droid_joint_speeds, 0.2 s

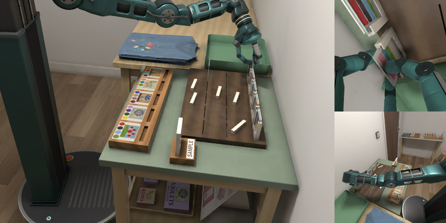R joints -13 69 35 -46 -83 -98, 747 52 94, 27 -5 -96, -36 92 -15, 22, tips 0 -28 152, 0 0 145, -25 15 153. Torso joints 530. Base. Camera 376 -1119 649, 4 83 -56, 100 -2 3

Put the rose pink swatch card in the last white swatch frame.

[0.00, -0.01, 0.01, 0.00, 0.00, 0.00, 0.76, 0.000, 0.010, -0.005, 0.013, 0.007, 0.007, 0.005, 0.000, -0.005, 0.000, 0.000, 0.000, 0.00]
